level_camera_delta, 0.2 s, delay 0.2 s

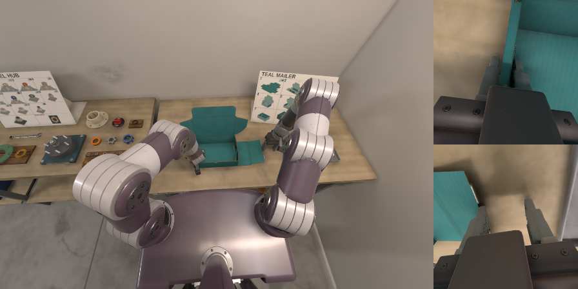R 295 792 435, -10 99 -5, 99 11 7, 55. L -127 797 413, -17 84 51, 98 17 6, 21. Base. Camera 1673, 0 86 50, 100 0 0

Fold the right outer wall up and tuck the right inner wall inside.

R486486499498499537501 L500507500501499503496 B500500500
